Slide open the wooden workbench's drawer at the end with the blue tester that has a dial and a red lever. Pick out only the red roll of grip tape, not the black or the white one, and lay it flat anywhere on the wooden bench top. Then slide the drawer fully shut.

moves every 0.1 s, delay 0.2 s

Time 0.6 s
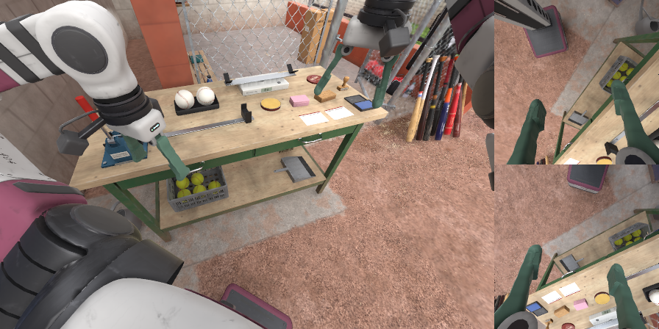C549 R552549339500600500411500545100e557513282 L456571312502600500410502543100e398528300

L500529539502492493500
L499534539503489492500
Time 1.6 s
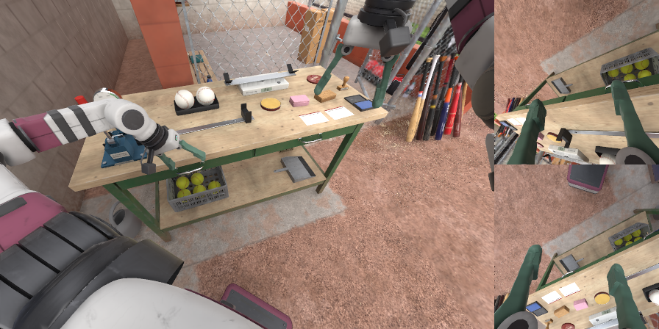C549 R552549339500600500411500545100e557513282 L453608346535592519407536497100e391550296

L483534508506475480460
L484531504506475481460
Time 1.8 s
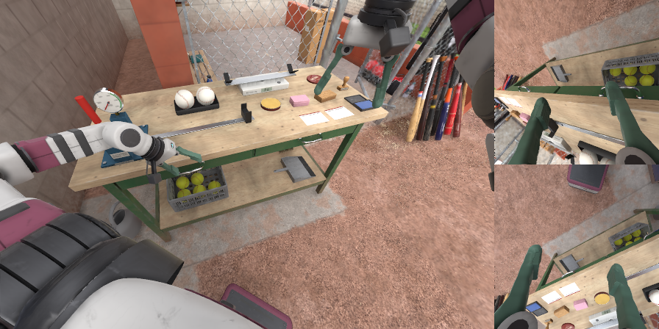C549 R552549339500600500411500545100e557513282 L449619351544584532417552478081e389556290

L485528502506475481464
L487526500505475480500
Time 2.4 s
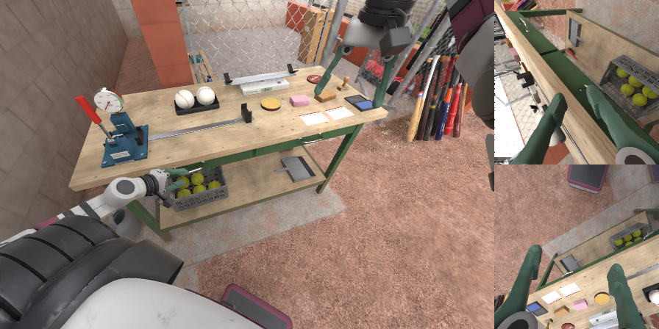C549 R552549339500600500411500545100e557513282 L440638353547556568470582452032e391585266

L501513499501481486500
L502510499501485489500
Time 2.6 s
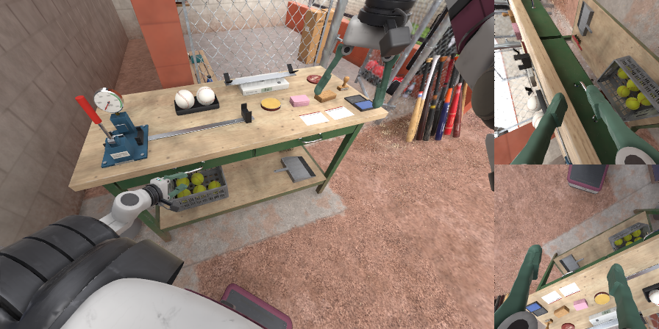C549 R552549339500600500411500545100e557513282 L440643352540549577491586450032e397594258

L502508499501489492500
L502505500500494496500
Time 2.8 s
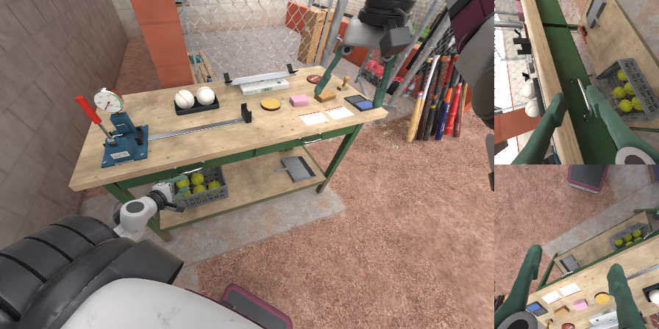C549 R552549339500600500411500545100e557513282 L440645352534545582507586450032e403601253

hold
L500500500500499500500
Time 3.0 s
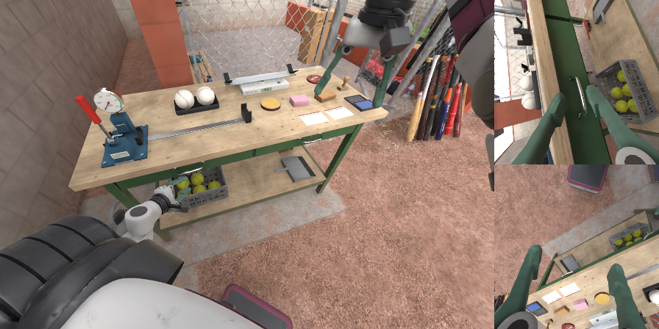C549 R552549339500600500411500545100e557513282 L440647352531543585515586451032e408605250

hold
hold
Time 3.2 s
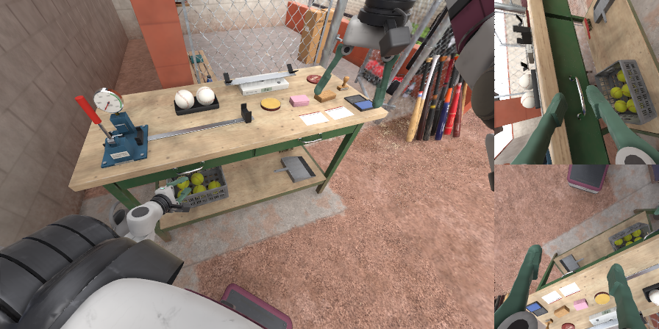C549 R552549339500600500411500545100e557513282 L440647352530543585515586451032e409606250

L499503505
L497508514499499501500
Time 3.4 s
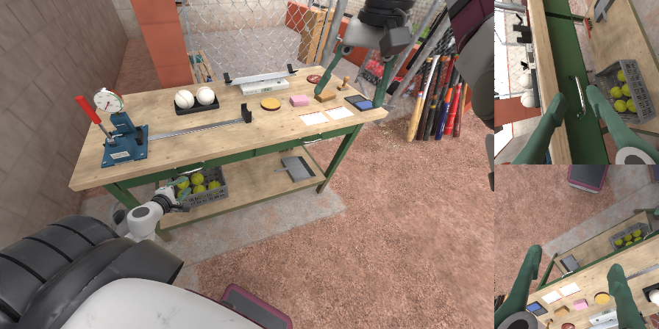C549 R552549339500600500411500545100e557513282 L441647352529543585516586451032e409606250

L495513524499497501500
L493518532498496502500
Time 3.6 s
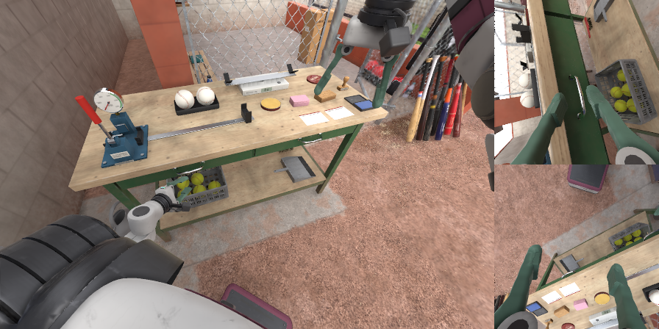C549 R552549339500600500411500545100e557513282 L440648353529543585516586451032e409606251

L492522537497495503500
L492524539497494503500
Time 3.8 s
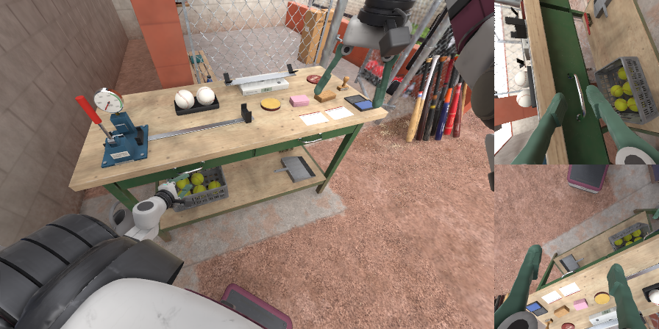C549 R552549339500600500411500545100e557513282 L439651360527544586516586451032e411608256

L493522534497494503500
L495519528496494502468
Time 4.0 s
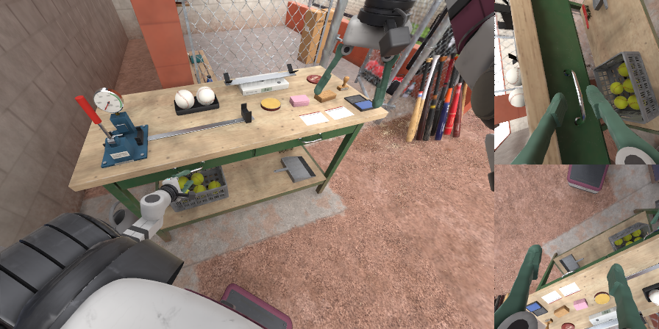C549 R552549339500600500411500545100e557513282 L438656368522546586516585450032e414610264

L497515520497495502500
L499511512498497502500
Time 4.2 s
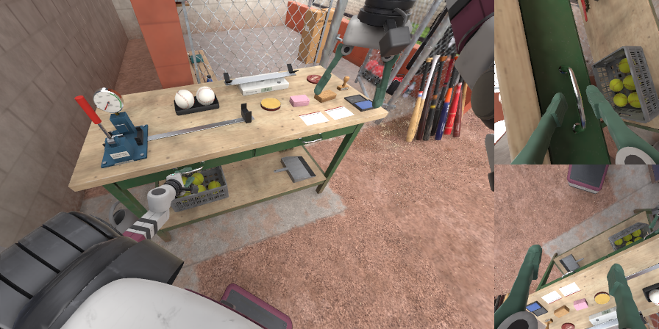C549 R552549339500600500411500545100e557513282 L436661376518549585517584448032e419612271

L499506506
L500502502499499500500
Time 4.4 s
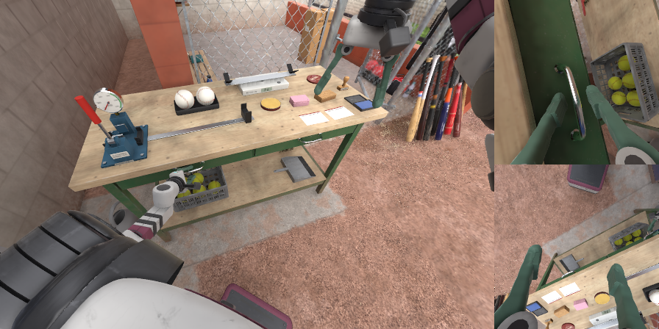C549 R552549339500600500411500545100e557513282 L436663379515550585517583447032e423613277

L500501500
hold
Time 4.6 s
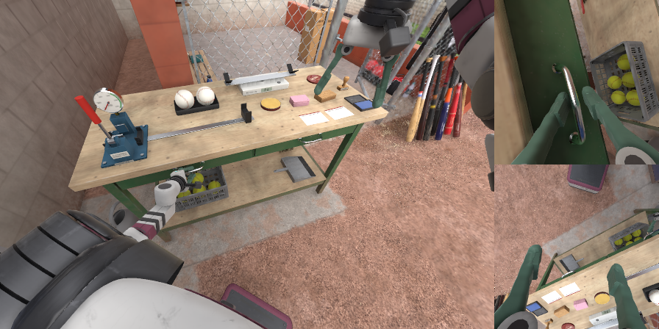C549 R552549339500600500411500545100e557513282 L436665381514551585517583447016e424613279

hold
hold
